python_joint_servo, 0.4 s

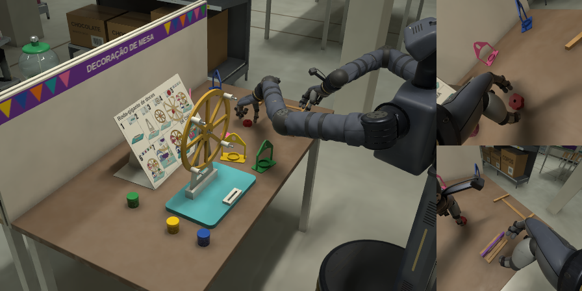R joints 88 30 -92 118 -132 93 -39, 528 -47 117, 24 40 -89, 73 -67 -11, 50, tips 15 14 124, 24 79 126, 6 79 125, -10 40 66, -21 39 60. L joints 75 12 -75 57 40 -71 59, 732 82 39, 0 1 -100, -98 -19 0, 55, tips 15 -10 125, 24 -79 125, 6 -81 126, -10 -40 66, -21 -39 60. Torso joints 576. Base. Camera -457 1439 1049, 60 -59 -54, -70 -71 0
right.servo_j([1.536, 0.521, -1.605, 2.061, -2.308, 1.617, -0.678])
right.gripper.move(0.050)
right.move_thumb(0.015, 0.014, 0.124)
right.move_index(0.024, 0.079, 0.126)
right.move_middle(0.006, 0.079, 0.125)
right.move_ring(-0.010, 0.040, 0.066)
right.move_little(-0.021, 0.039, 0.060)
left.servo_j([1.301, 0.206, -1.309, 0.993, 0.695, -1.232, 1.026])
left.gripper.move(0.055)
left.move_thumb(0.015, -0.010, 0.125)
left.move_index(0.024, -0.079, 0.125)
left.move_middle(0.006, -0.081, 0.126)
left.move_ring(-0.010, -0.040, 0.066)
left.move_little(-0.021, -0.039, 0.060)
torso.move(0.576)
base.move(0.000, 0.000, 0.000)

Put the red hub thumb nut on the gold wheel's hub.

right.move_thumb(0.014, 0.014, 0.124)
right.move_index(0.024, 0.080, 0.126)
right.move_little(-0.021, 0.039, 0.059)
left.servo_j([1.272, 0.200, -1.315, 0.974, 0.674, -1.199, 1.035])
left.gripper.move(0.020)
left.move_thumb(0.015, -0.027, 0.125)
left.move_index(0.024, -0.067, 0.125)
left.move_middle(0.006, -0.067, 0.126)
